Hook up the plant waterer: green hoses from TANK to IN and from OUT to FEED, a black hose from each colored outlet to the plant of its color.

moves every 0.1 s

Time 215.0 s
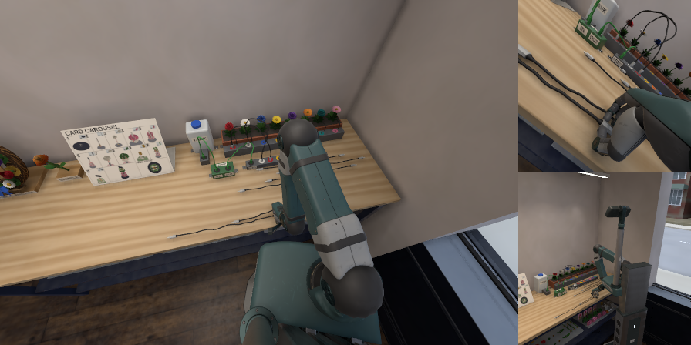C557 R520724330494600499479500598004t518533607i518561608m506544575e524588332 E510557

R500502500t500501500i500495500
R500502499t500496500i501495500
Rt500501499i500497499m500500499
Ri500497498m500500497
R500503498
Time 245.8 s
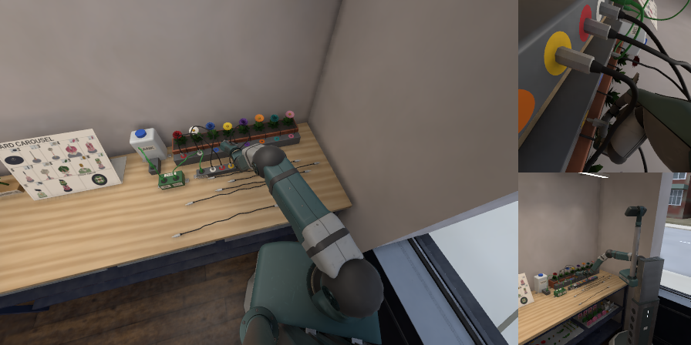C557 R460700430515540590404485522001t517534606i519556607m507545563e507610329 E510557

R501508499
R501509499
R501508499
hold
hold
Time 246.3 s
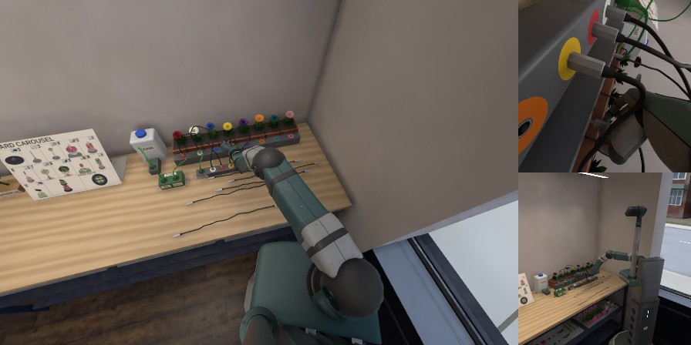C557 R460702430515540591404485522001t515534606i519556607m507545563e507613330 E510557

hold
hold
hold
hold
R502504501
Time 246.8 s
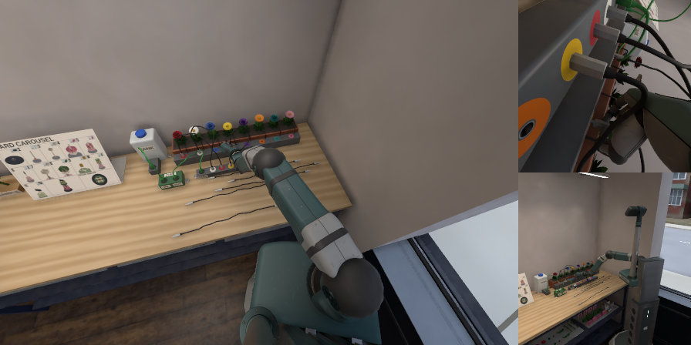C557 R460703430515540590404485522001t516534606i519556607m507545563e507613329 E510557

R502506501t504520489i504482489
R502509501t504520488i504482488
R502511500
R503513499
R503515499
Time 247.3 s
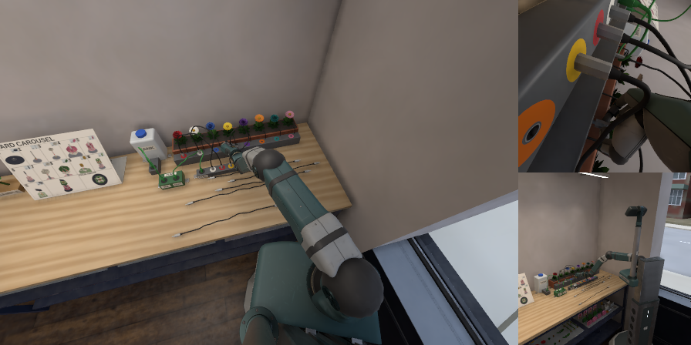C557 R460704430515540591404484522000t514535605i519556607m507545563e507615330 E510557

hold
hold
hold
R502513500
R502514501
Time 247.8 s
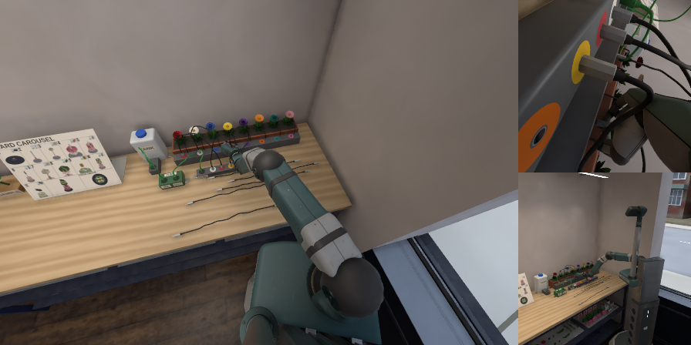C557 R460704431514540591404484522000t512536605i519557607m507545563e507616330 E510557

R502516500
R503518499
R504518500
R503514502
R501510499
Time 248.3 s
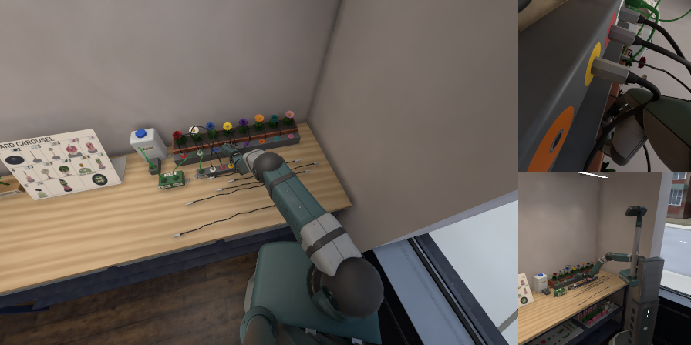C557 R460707431515540590404484523000t512536604i519557607m507545563e507618330 E510557

R500510499
R501510497
R503510496
R504510497
R506510499
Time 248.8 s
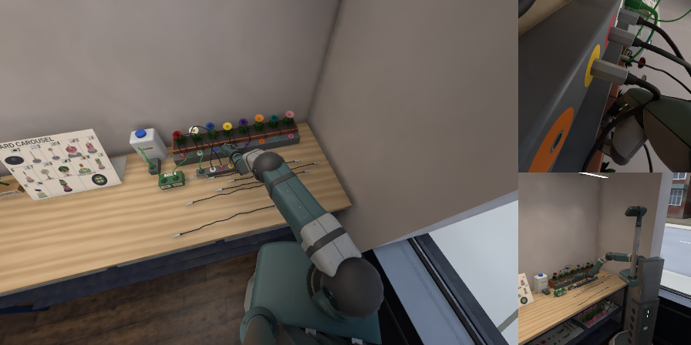C557 R460707430515540590404484523000t512536605i519557608m507545563e507617330 E510557

R504510499
R502510499
hold
hold
R502508499
R502505499t508518490
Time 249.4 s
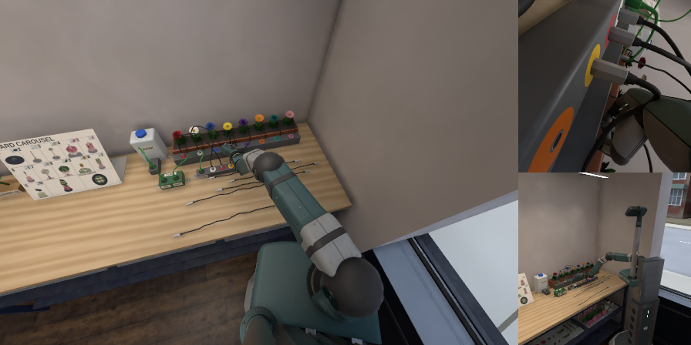C557 R460707430515540590404484523000t512536605i519557608m507545563e507617330 E510557

R501503499t507512494i503487492m500500502
R501501499t506502500i500499498m500499507
R501501499t505494501i499508500
R501501500t505492502i499509500m500500505
R500498501498500499500t503493501i499508500
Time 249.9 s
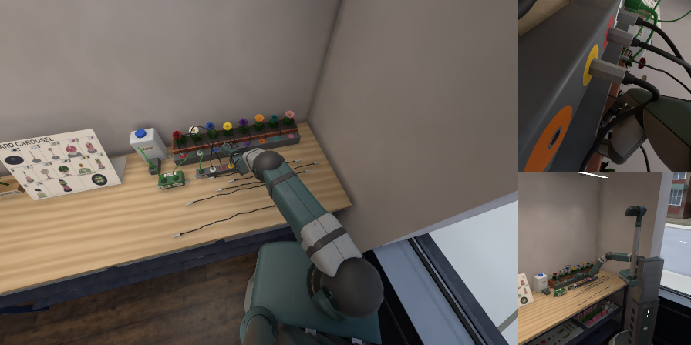C557 R461706430515541590404485523008t517531606i518563608m507544570e507616329 E510557

R501495501496500497500t502495500i500503500m499500505
R501494501495500497500
R501494501495500497500t500499500i500499500
R500494501495500496500t499501500
R500495501495500497500t499502500
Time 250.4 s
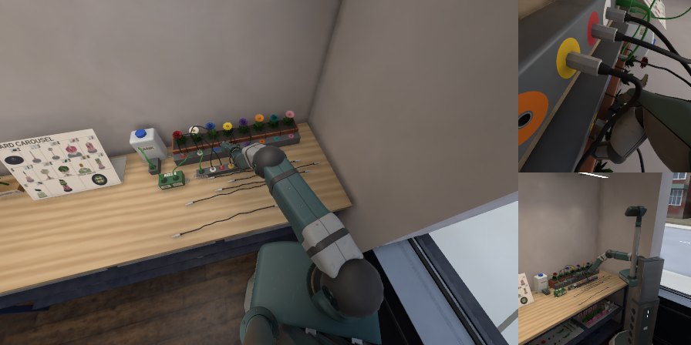C557 R461704430517547587403492523014t519526607i518566608m506544574e507610329 E510557

R500497500496500498500
hold
R500500500500500500500
hold
hold
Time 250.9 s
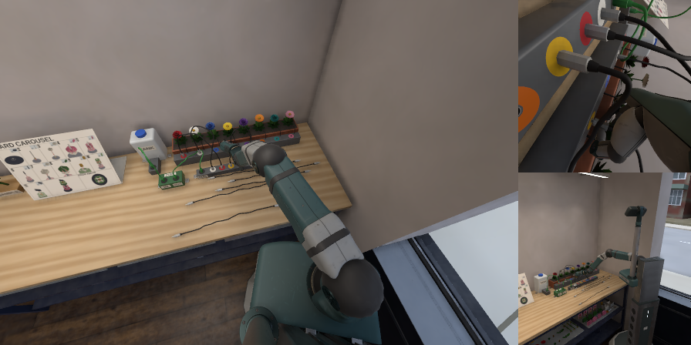C557 R461703430518550585403495524012t518528607i517566608m506544574e507608329 E510557

R501497500
R501493500t500504500i501495500
R500492500
R500493501i501495500
R500496501t500502500i500495500
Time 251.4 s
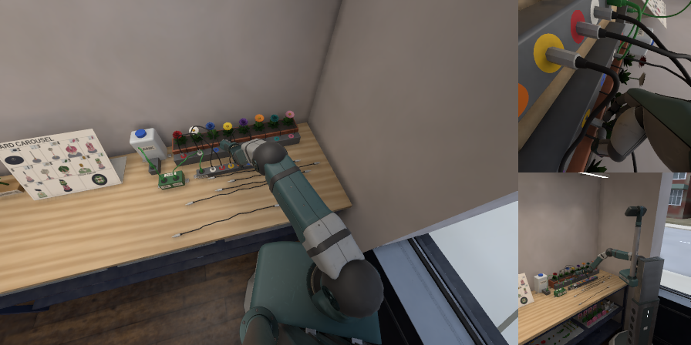C557 R461700430518550585403495524006t518531607i518562608m506544575e508606329 E510557

Rt500502500i500495500
Rt500502500i500495500
Rt500503500i501495500
Rt500503500i501495500
Rt500500499i500499500
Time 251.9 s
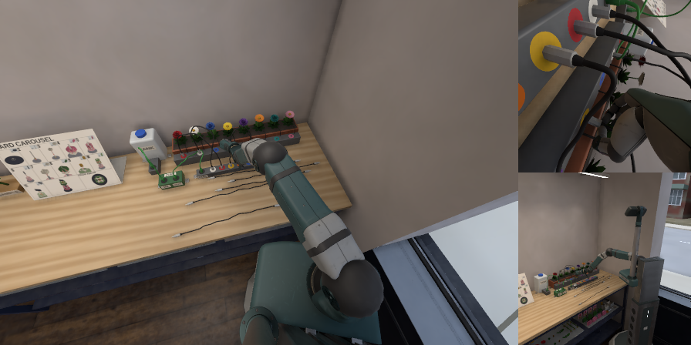C557 R461700430518550585403495524001t518534607i519556609m506544575e508606329 E510557

Rt501504497i501495496m500500498
R500501500t501510494i502490493m500500497
R500503499t502514492i503487491m500500497
R501505498t502514492i502486491m500500497
R501509498i501487492m500500497
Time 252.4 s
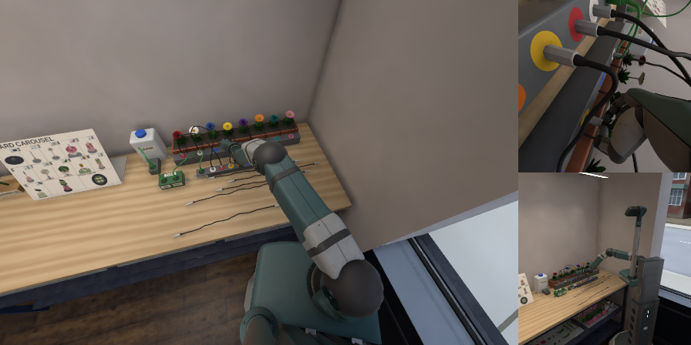C557 R461700430518549585403495524000t517536605i519553607m506544571e507606329 E510557

R501513498t502513493m500500497
R501517497m500500497
R502519497t503513494m500500497
R503519497
R503519497m500500497
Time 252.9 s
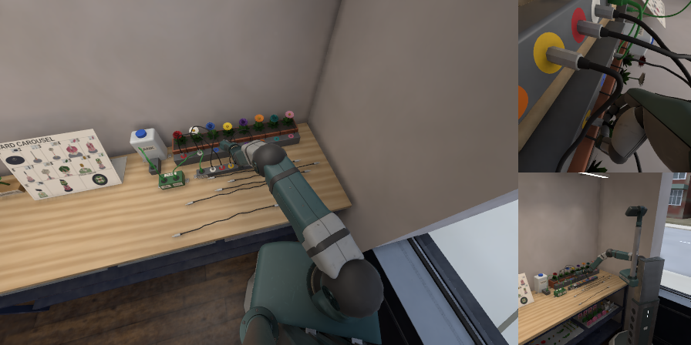C557 R460701431518549585403493524000t516537605i520553607m506545567e507608330 E510557

hold
Rm500500497
hold
hold
hold
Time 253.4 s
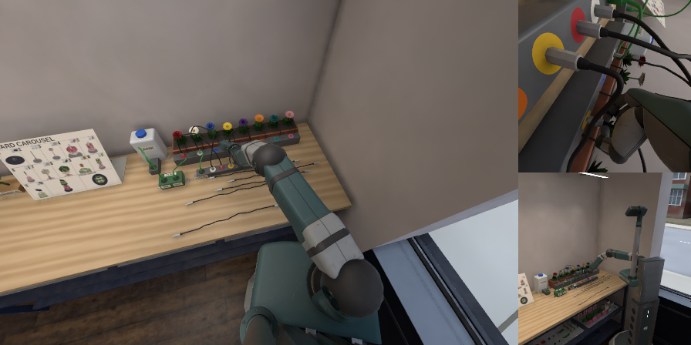C557 R460701431517549585403493524000t515537605i520553607m506545563e507608330 E510557

hold
hold
hold
R503519499
R503519500
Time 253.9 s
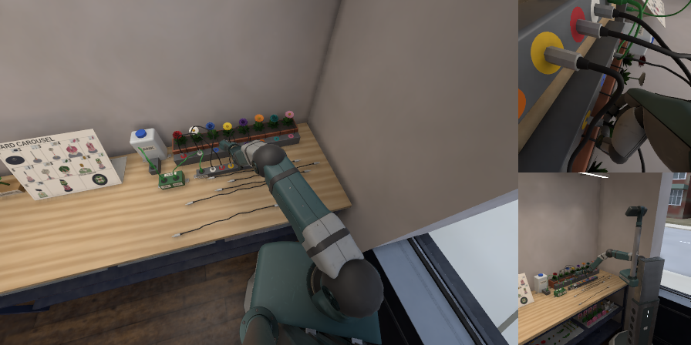C557 R459701432517549585403493524000t515537605i520553607m506545563e507609330 E510557

R504520499
R504519498
R504518499
R504518500
R503518499
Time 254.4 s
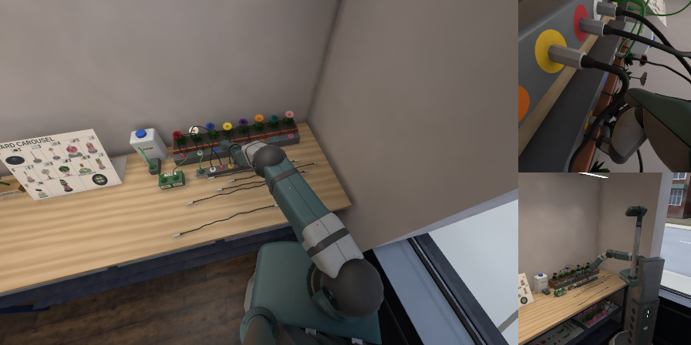C557 R460702432518549585403493524000t515537605i520553606m506545563e507610330 E510557

R501518498
R502517496
R503517495
R505518496499500498500
R507518497
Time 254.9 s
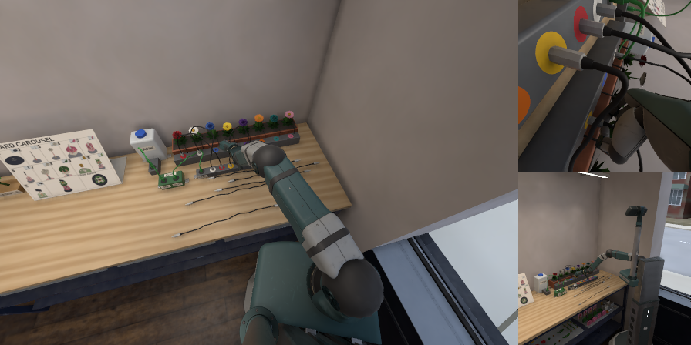C557 R460702431517549585403493524000t515537605i520553607m506545563e507609330 E510557

R505518498
R503518498
hold
hold
R503513498
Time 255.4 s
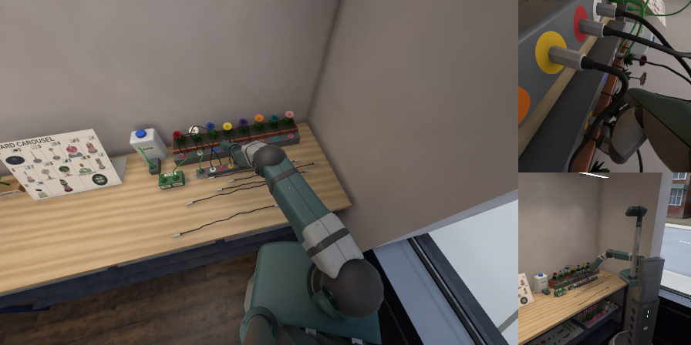C557 R460702432518549585403493524000t515537605i520553607m506545563e507610330 E510557

R502508498
R502503499t504508496i501493496m500500502
R502500499t502499499i499504499m500499507
R502499499t502493503i498511501m500499509
Rt501492501i498512501m500500508
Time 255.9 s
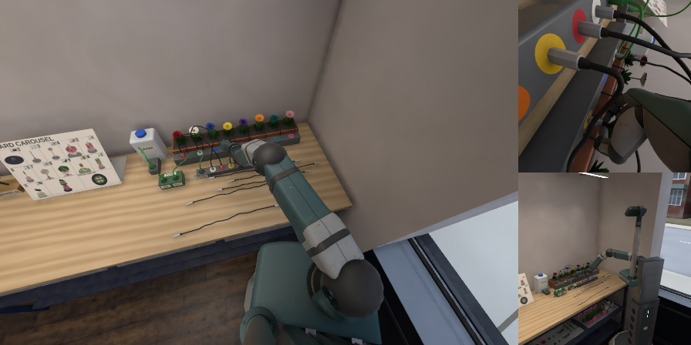C557 R460701430518550585403495524004t517533607i518560607m506543571e507607329 E510557

Rt501492501m500500505
R501499500t500497500i499503500
R500497498m500500502
R499493494500499500500t500501500i500499500
R498489488
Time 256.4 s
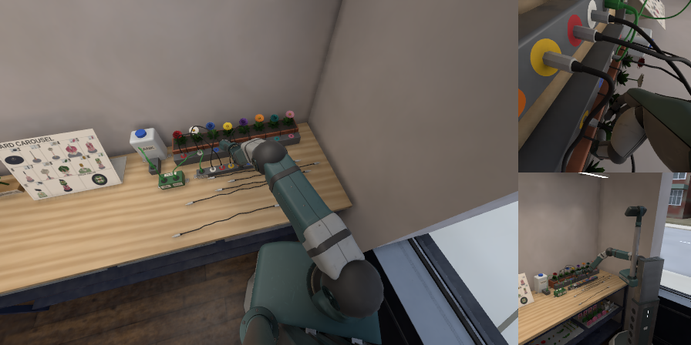C557 R460699428518550585403495523011t517528607i517566608m506543575e507605329 E510557

R497484483499499500500
R498474475498499501500m500500499
R499466467497499503500
R501460462495500504500
R504459460492501505500
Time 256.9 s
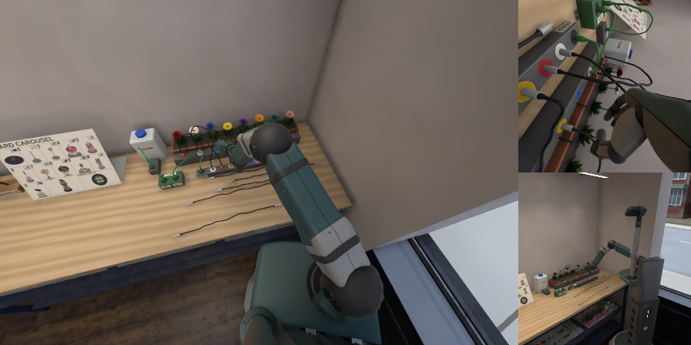C557 R459682411514556582403492522010t517529607i517565608m506543574e507583322 E510557

R513465458489504506500
R523473456486507508500
R535485458484511510500
R544498462483514510500
R547507464483516511500
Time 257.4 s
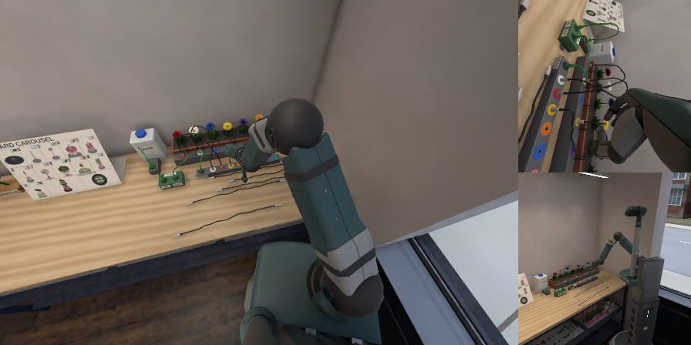C557 R476674388515578561411484542010t517529607i517565608m506543574e515559311 E510557

R548512465483517511500
R548516466483518510500
R548518467484519510500
R547519467485520510500
R546520467486521510500
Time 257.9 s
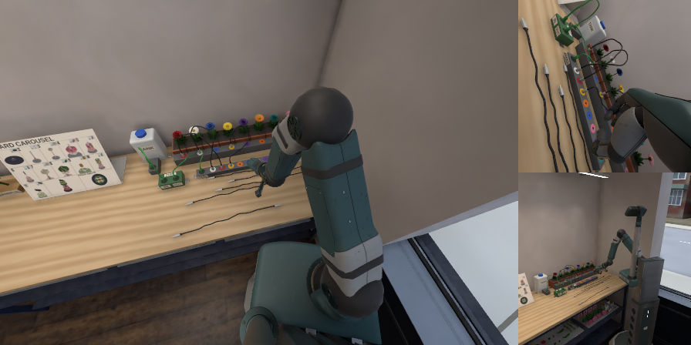C557 R501683367513594530435485575010t517529607i517565608m506543574e524553309 E510557

R544523469487521510500
R543528470487521509500
R540534472489521508500
R537539474490520508500
R532541477492518507500
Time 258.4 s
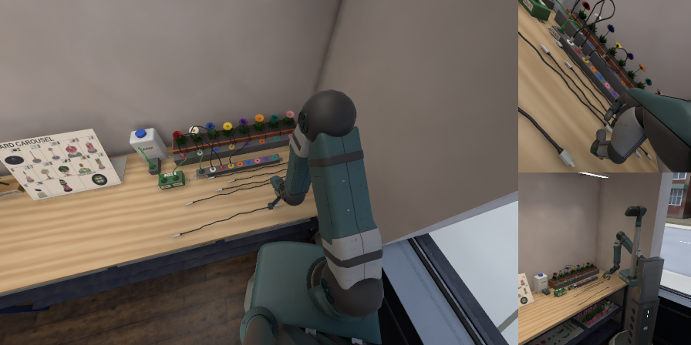C557 R520699352504600508468494594010t517529607i517565608m506543574e531560319 E510557

R527540481494515505500
R521532486495511503500
R514521491497508502500
R508510495499504501500
hold
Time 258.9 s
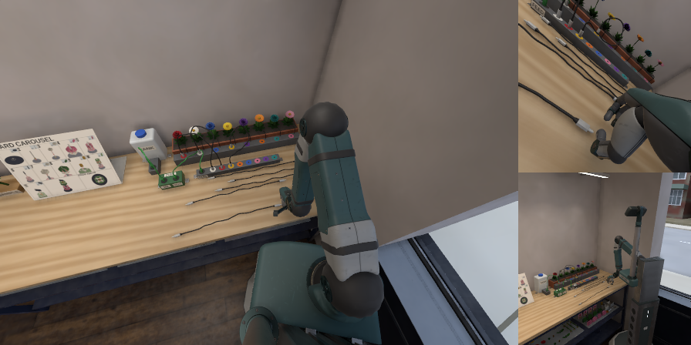C557 R529714344498600500487500599010t517529607i517565608m506543574e535574329 E510557

hold
hold
hold
R494505499500498500500
R487510498500496500500
R484514497500495500500
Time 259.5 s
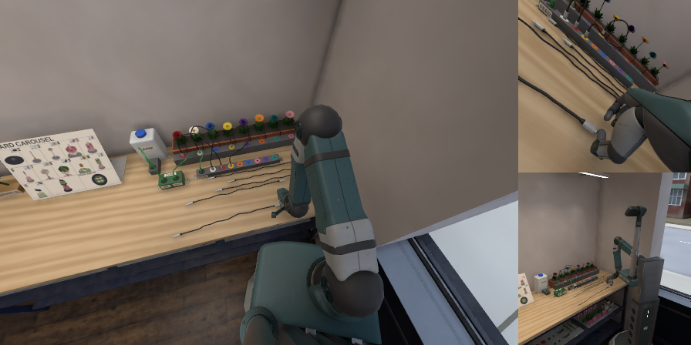C557 R526717344498600500483500598010t517529607i517565608m506543574e533576329 E510557

R484516497500495500500
R489515498500496500500
R494512498t500505500i500495500
R497509499
R499507499i500495500
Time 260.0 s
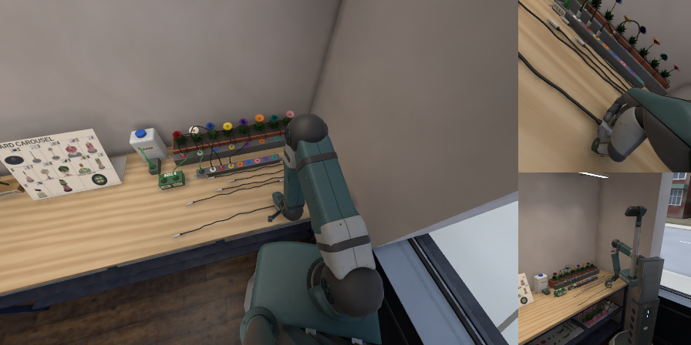C557 R521724343498600500478500598005t517532607i518561608m506543574e528584332 E510557

R499504500i501495500
Rt500502500i501495500
Rt500499499i500499499
Rm500500498
R501502499t501502498i500497499m500500497
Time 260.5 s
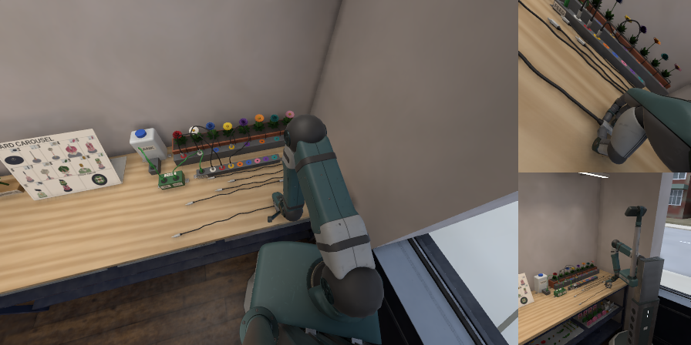C557 R521724343498600500478500598004t517532606i518559607m506543573e528585332 E510557

Rt501503499i500497500m500500497
Rm500500497
R500501499500498499500t500501500
R500502499504491494500
R500502500509484490500m500500499
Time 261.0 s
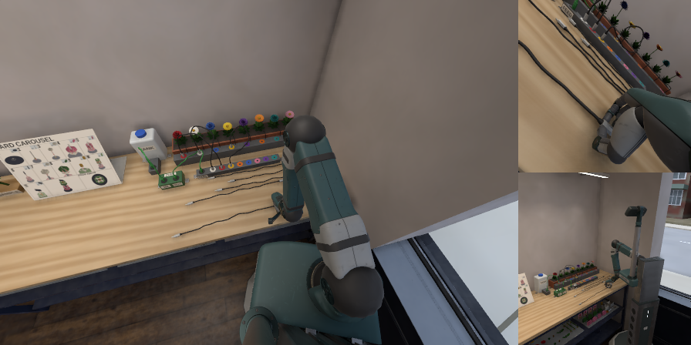C557 R521724343503600505469497595002t518533606i518558608m506543569e527586332 E510557

R500501499511481487500
R500502499512480486500
R500502499512480486500
R500502500512481485500
R500503500513481485500
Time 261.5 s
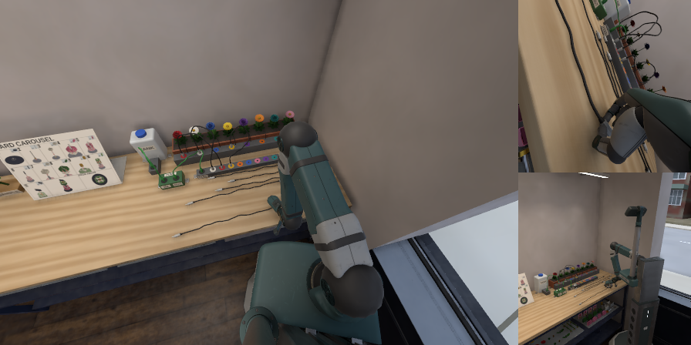C557 R522723344522592532435490576002t518534605i518559608m506543569e524591333 E510557

R499503499513482485500
R499503499513482484500
R500503500514483484500
R500503500514483483500
R500503500513485484500
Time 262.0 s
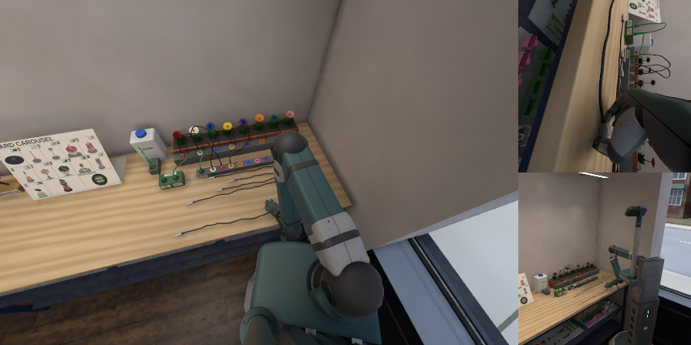C557 R522723345532572562413497549002t518534606i518559608m506543569e521600334 E510557

R500503500508491490500
hold
hold
hold
hold
R501501500t500504499i501493497
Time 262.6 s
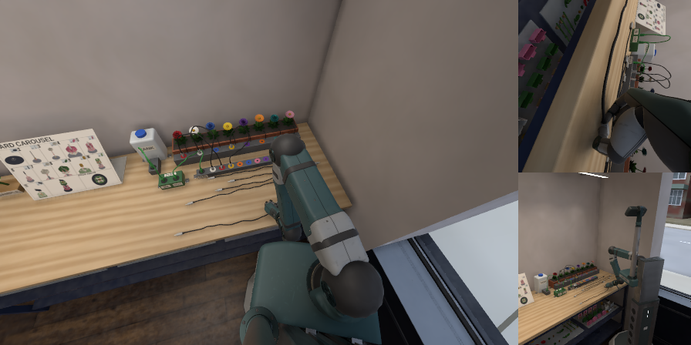C557 R522723345533567566410500544002t518534606i518559608m506543568e520603334 E510557

R500496500500500500500t501509496i502489494m500501499
R500489501500501502500t501513493i503485491m500501498
R499482502498506509500t501510495i502490494m500500497
R498479504496511515500t500505498i501494497m500500497
R498482505496513519500m500500497
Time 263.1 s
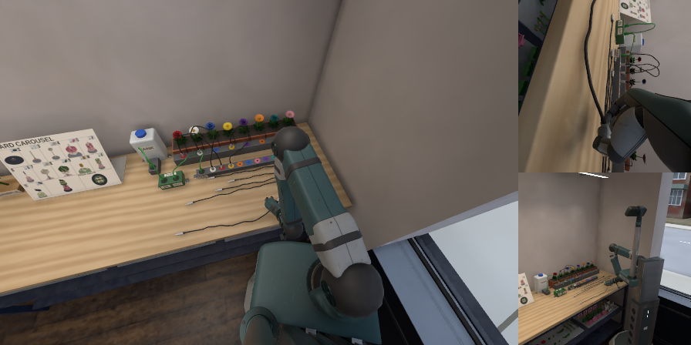C557 R521715346528575560417488554002t518534606i518557608m506544565e521596333 E510557

R497485505496514520500m500501498
R497487505495514521500m500501498
R497488505495514521500
R497489505496514521500t501506497i502493496
R497489505496513521500i502492495
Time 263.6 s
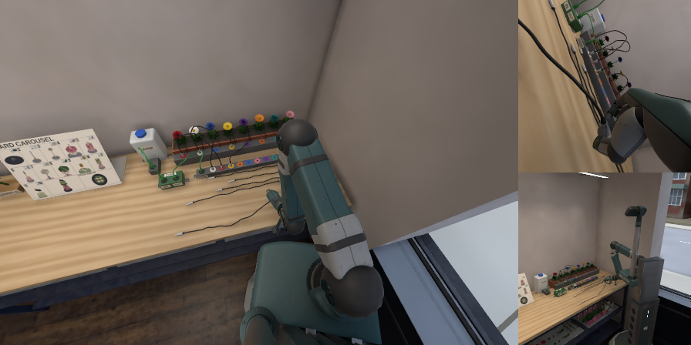C557 R518709348510588547445465576002t518534606i519557608m506545563e523588332 E510557

R496489507496513521500t501507497
R494489508495513522500
R492489510495512522500
R490490513496512522500t501508496i501491495
R487490517496511523500
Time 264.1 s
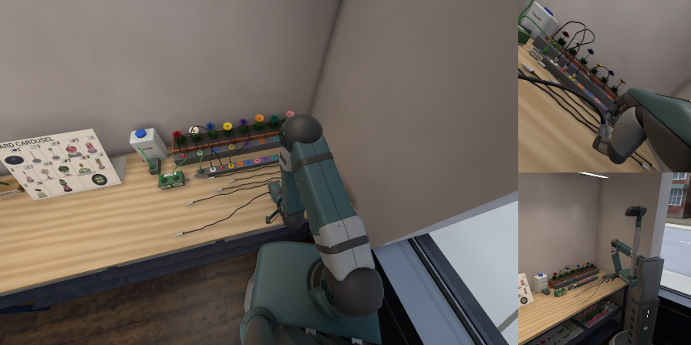C557 R514703353485590541477457587002t518534606i519557608m506545563e525583331 E510557

R483490522495510523500t501509496i501490494
R476491530495509522500
R470492538495507521500t501510495
R466493543495506520500t501511495i502489493
R464494544495506519500t502512494i503487492
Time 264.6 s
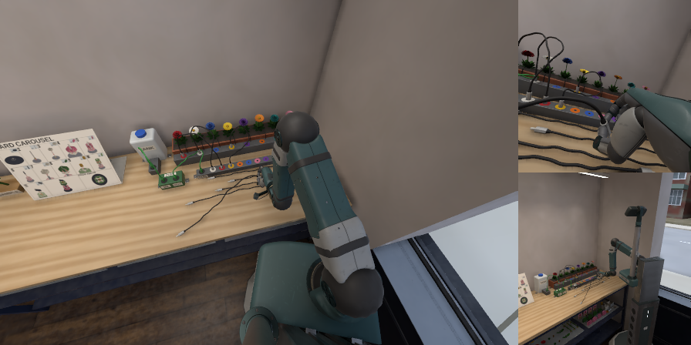C557 R496698373453580536511465593002t517534606i518557608m506545563e521579328 E510557

R464494544495505519500t502513493i503486491
R464495544495506519500
R465501544494506520500
R468508542493507520500
R474515533494507519500
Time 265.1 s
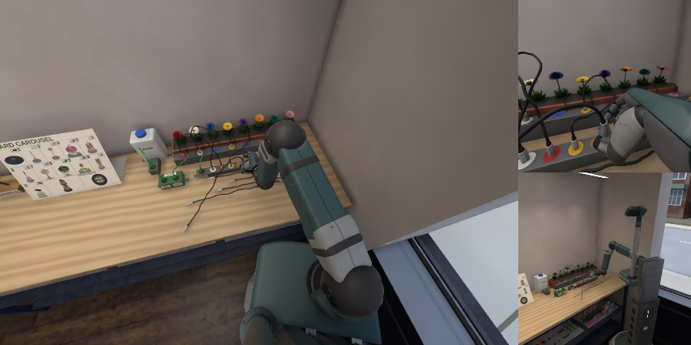C557 R477698395432564535531482593001t518534606i519557608m506545563e516587328 E510557

R482518523495506516500
R490516515496504511500
R495512508498503507500
R499507503
hold
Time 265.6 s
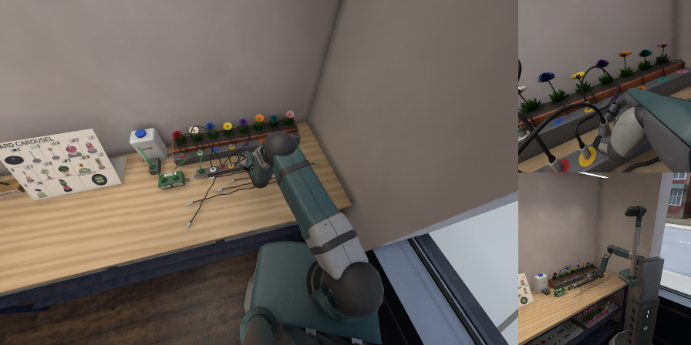C557 R471705402423552536539494592001t518534606i519557608m506545563e513598331 E510557

R501501500500500500500
hold
hold
hold
R501502500495501501500t502514493i502485490
